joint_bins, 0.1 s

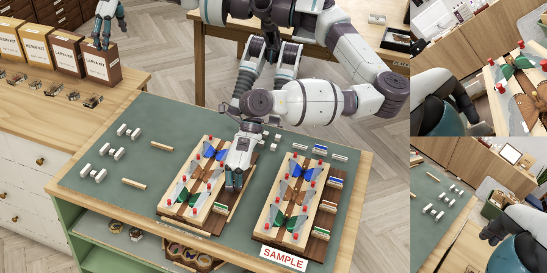R joints 36 86 35 130 86 -91 38, 540 -428 233, 0 0 -100, 100 0 0, 119, tips 21 -14 152, 30 130 154, 6 130 155. L joints 117 43 -78 102 45 -78 66, 877 155 38, 12 1 -99, -99 -12 -12, 7, tips 24 -39 133, 27 -76 135, 9 -55 86. Torso joints 274. Base. Camera 1681 392 988, -69 -28 -67, -38 93 0

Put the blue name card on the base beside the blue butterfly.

128 128 128 128 128 128 128 255 128 128 128 128 128 128 128 128 128 128 128 128 128 128 128 128 12 128 128 128 128 128 128 128 128 128 128 128 128 128
